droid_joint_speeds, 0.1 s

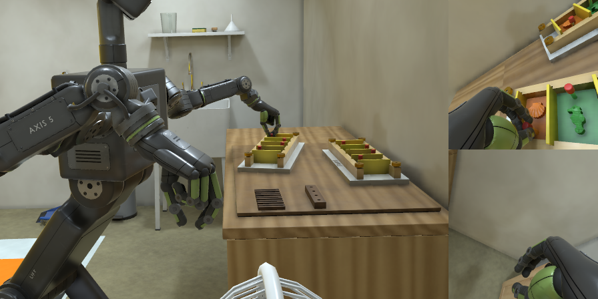R joints 142 104 -116 117 84 -80 10, 369 -454 187, 0 0 -100, 100 9 0, 14, tips 15 32 124, 24 61 126, 7 62 125, -10 40 66, -21 39 60. L joints 133 111 -110 59 81 -63 -22, 246 805 82, 3 2 -100, -85 -52 -3, 2, tips 19 -40 124, 24 -59 126, 6 -53 123, -10 -43 56, -22 -42 51. Torso joints 404. Base. Camera 624 -1144 445, -27 94 -21, 96 27 -3

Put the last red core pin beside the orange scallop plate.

[0.00, 0.00, 0.00, 0.00, 0.00, 0.00, 0.00, 0.85, 0.000, 0.000, 0.000, 0.000, 0.000, 0.000, 0.000, 0.000, 0.000, 0.000, 0.000, 0.000, 0.000, 0.000, 0.000, 0.00, 0.00, 0.00, 0.00, 0.00, 0.00, 0.00, 1.00, 0.022, 0.060, 0.030, 0.010, -0.050, 0.020, 0.001, -0.018, 0.009, 0.000, 0.000, 0.000, 0.000, 0.000, 0.000, 0.000, 0.000, 0.000, 0.00]
